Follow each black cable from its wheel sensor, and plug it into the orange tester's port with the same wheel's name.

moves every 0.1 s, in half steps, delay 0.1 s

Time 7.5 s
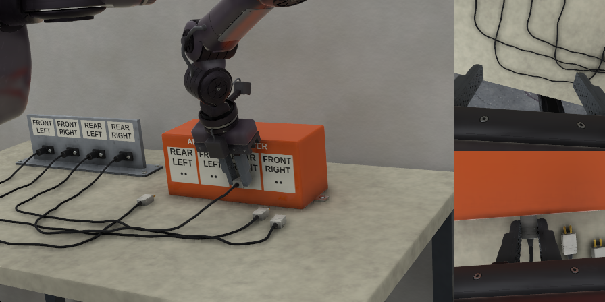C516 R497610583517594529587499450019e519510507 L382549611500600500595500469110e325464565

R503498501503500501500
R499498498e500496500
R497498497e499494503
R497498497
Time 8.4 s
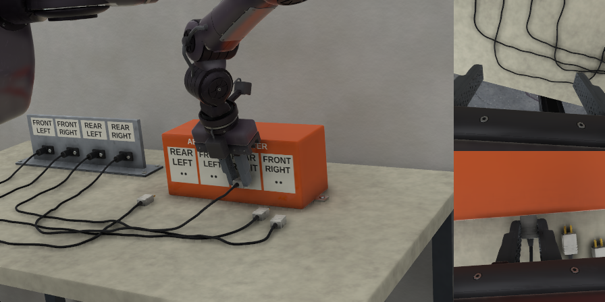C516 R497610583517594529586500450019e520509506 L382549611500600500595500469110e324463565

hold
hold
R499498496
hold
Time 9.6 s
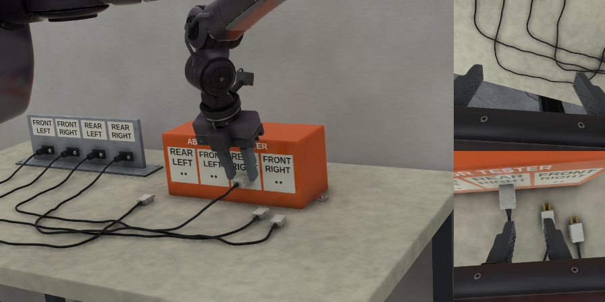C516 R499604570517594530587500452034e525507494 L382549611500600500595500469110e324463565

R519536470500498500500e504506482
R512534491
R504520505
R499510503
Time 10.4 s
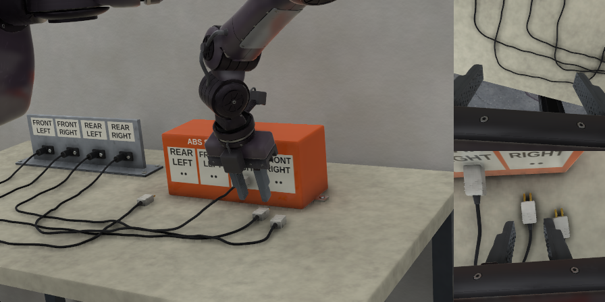C516 R503611564516594531588500453034e527508487 L382549611500600500595500469110e324463565

R503524508
R503534509
R504536511
R503530508
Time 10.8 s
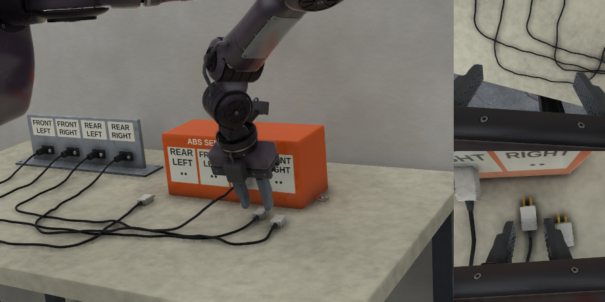C516 R504617566516594530588500453034e526510490 L382549611500600500595500469110e324464565

R501518504
R501506502
R500500500
hold
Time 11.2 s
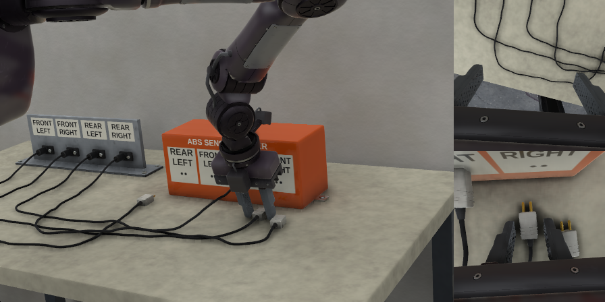C516 R504621568516594530588500453034e525512492 L382549611500600500595500469110e324463565

hold
R497498499500500500466
hold
hold
R499498498
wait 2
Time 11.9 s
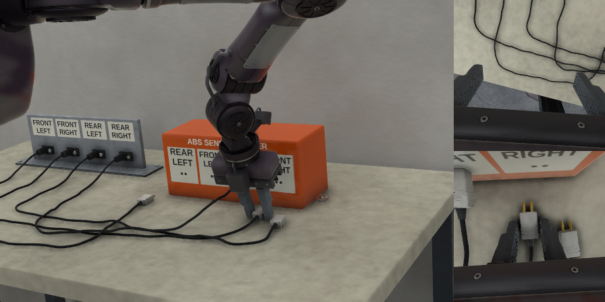C516 R504621568516594530588500453020e525513492 L382549611500600500595500469110e324464565

R499496498
R499486498
R497472499
R496450499e503478497
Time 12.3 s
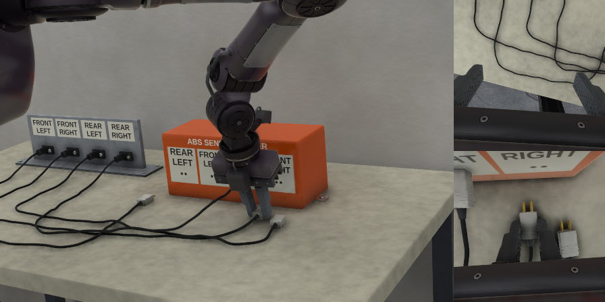C516 R504620568516594531588500453019e525512492 L382549611500600500595500469110e324464565

R491432503e504470499
R470430517500502500500
R446440532500504500500
R425464546499504498500
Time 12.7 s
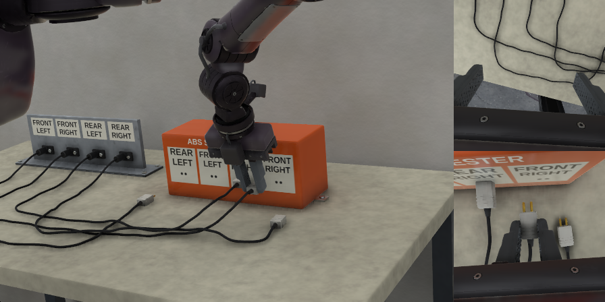C516 R501607569516594531588501452019e526507491 L382549611500600500595500469110e324463565

R418488555499504498500
R423504551500504500500e452504590
R433510545e456508573
R455520535e464516553
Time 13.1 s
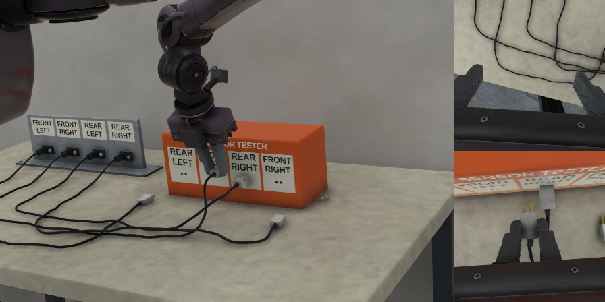C516 R485603581517594530586500450019e518507509 L382549611500600500595500469110e324463565

R477530523
R494526513
R500518506
R503510501
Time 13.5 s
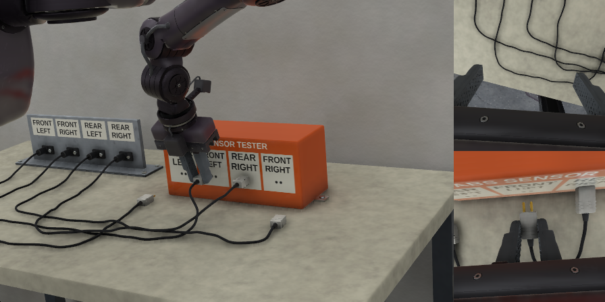C516 R478609587517594530586500450019e512510517 L382549611500600500595500469110e324464565

hold
hold
hold
R501498502
R504498505498502501500
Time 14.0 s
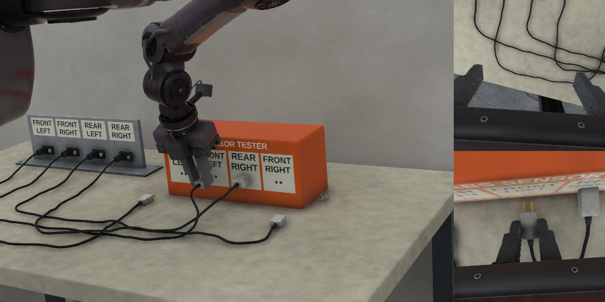C516 R479610588517594530586500450019e512511517 L382549611500600500595500469110e324464565

R505498507
R505498509500500500500
R506498511
R509498514
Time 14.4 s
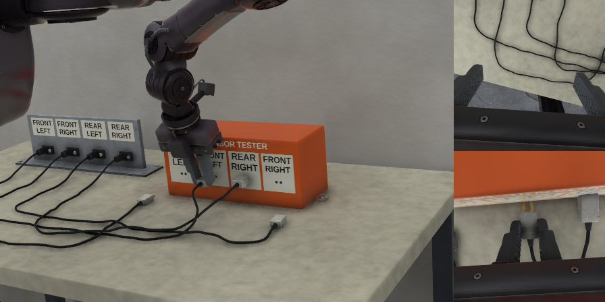C516 R480610590517594529586500449019e511511518 L382549611500600500595500469110e324464565

R510498516502500499500
R512498521504500499500
R515498524506500498500
R517496528508502497500
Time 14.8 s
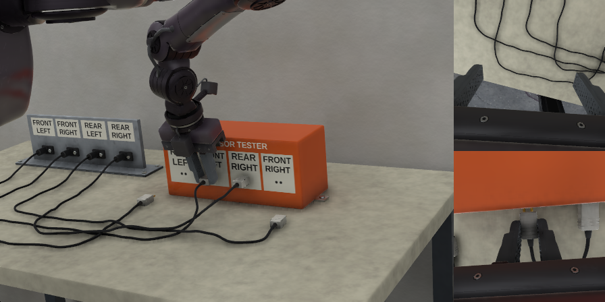C516 R481610591517594529586500450019e511512519 L382549611500600500595500469110e324464565

R517496528
R512496521
R509496512506500498500
R503498501504500499500
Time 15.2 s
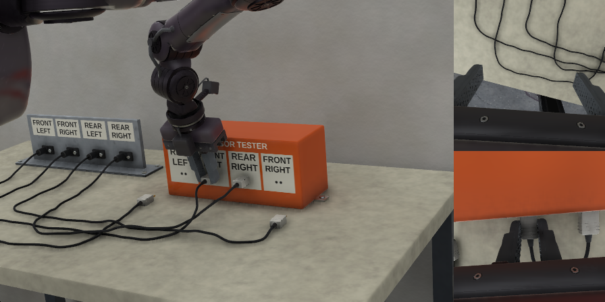C516 R481610592517594529586500449019e510512519 L382549611500600500595500469110e325464565

R499498498
R499498496502500499500
R497498497
hold
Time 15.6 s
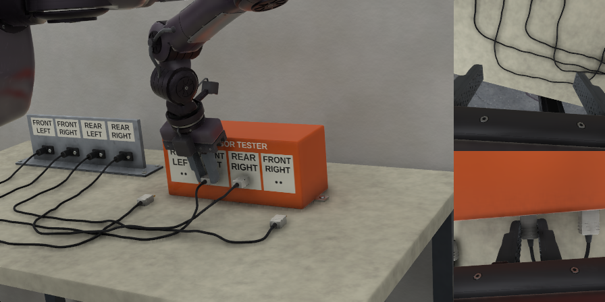C516 R481610592517594529586500449019e511512519 L382549612500600500595500469110e325464565

hold
hold
R499498496500500500517
hold
hold
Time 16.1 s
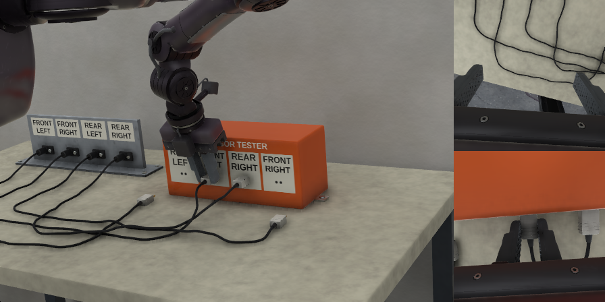C516 R481610592518594530586500449019e511512519 L382549611500600500595500469110e324464565

hold
hold
R499498498
R499496498
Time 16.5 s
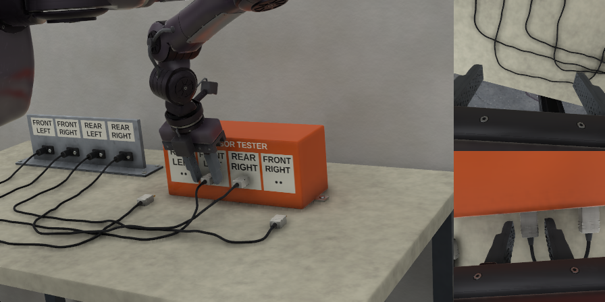C516 R481610592518594530586500449036e511512518 L382549611500600500595500469110e324464565

R497486492e499488503
R498474484
R512468464
R530470440500498500500
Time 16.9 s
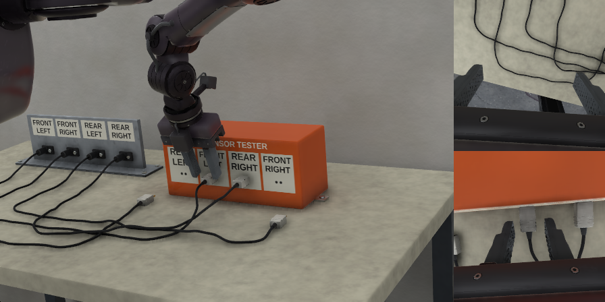C516 R481606590518594530586500449036e512510518 L382549611500600500595500469110e324463565

R549480423500496500500
R560492412500494500500
R564500411500494500500e544488403
R564502411498494501500e535492398
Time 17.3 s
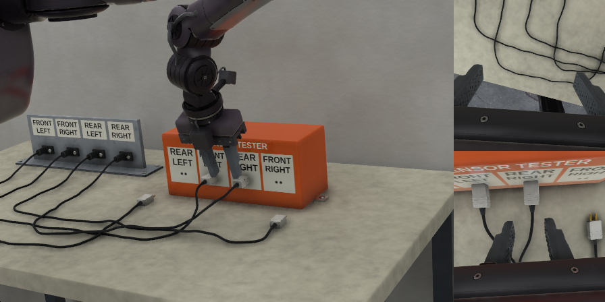C516 R492603573517594530588500452036e522507501 L382549611500600500595500469110e324463565

R560500414500492500500e528496390
R556506420500494500500
R547518443500496500500
R535534466
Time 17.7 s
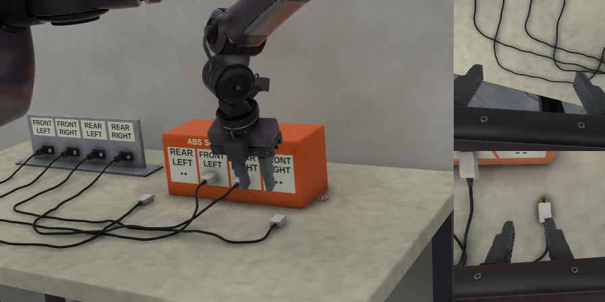C516 R506604555515594531590500456036e528506476 L382549611500600500595500469110e324464565

R519534489
R508524504
R501512504
hold
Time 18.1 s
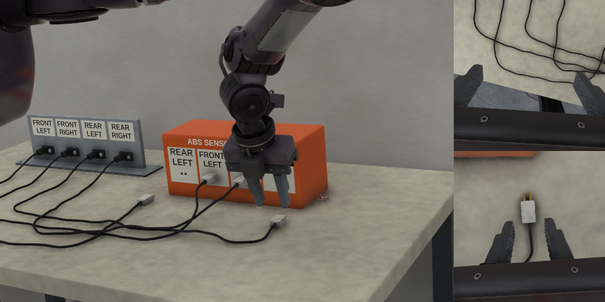C516 R510611553515594531590500457036e529508472 L382549611500600500595500469110e324464565

hold
hold
hold
R498498501
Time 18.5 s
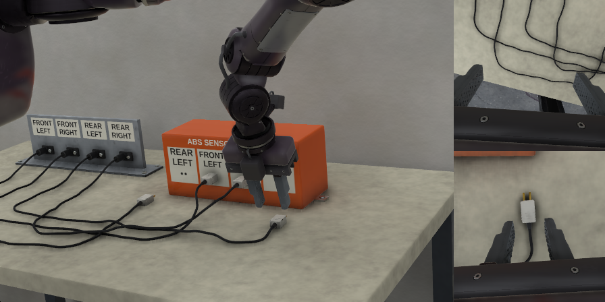C516 R510611553515594531590500457036e529508472 L382549611500600500595500469110e324464565

R497498503
hold
hold
hold
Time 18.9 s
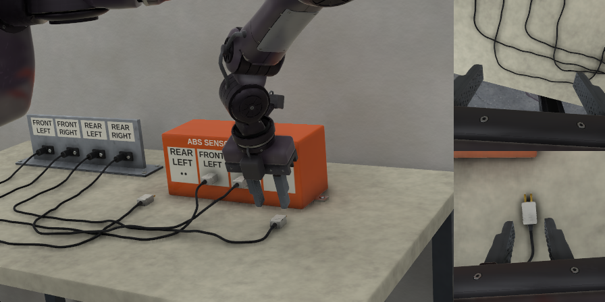C516 R510611554515594531590500457036e529508473 L382549611500600500595500469110e324464565

R499510503
R500524506
R503534509
R504536511
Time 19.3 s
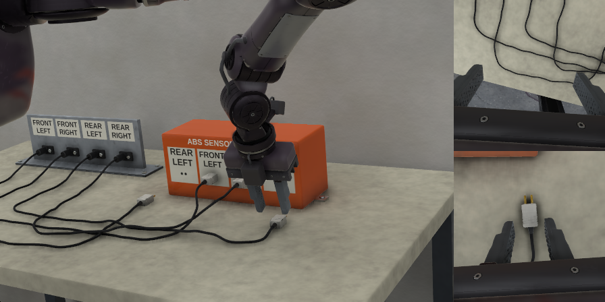C516 R510615555515594531590500457036e528509475 L382549611500600500595500469110e324464565

R503530509
R502518506
R500506500
hold
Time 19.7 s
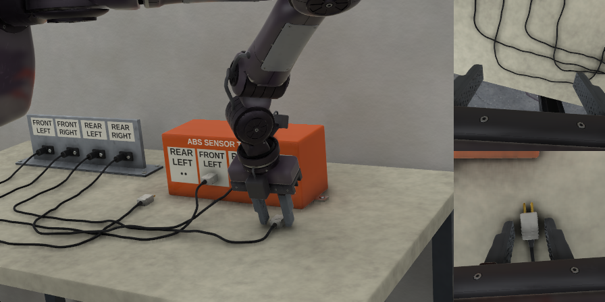C516 R511621557515594531590500457036e528511479 L382549611500600500595500469110e324464565

R497498499
hold
R497500499500500500464
hold
R499498498
